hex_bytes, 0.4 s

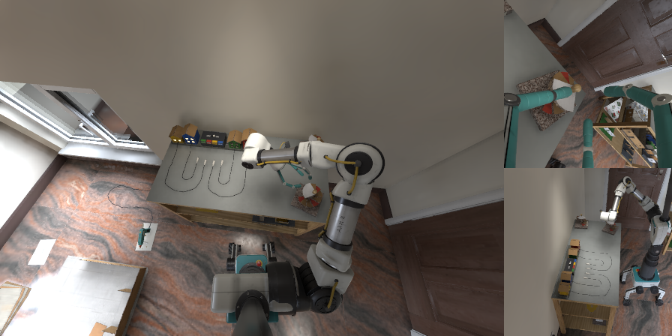R 239 723 318, 78 57 -27, -1 -41 -91, 55, tips 0 -34 200, 29 17 199, -29 17 199. Base. Camera 966, 0 89 46, 100 0 0

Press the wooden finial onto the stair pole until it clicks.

done
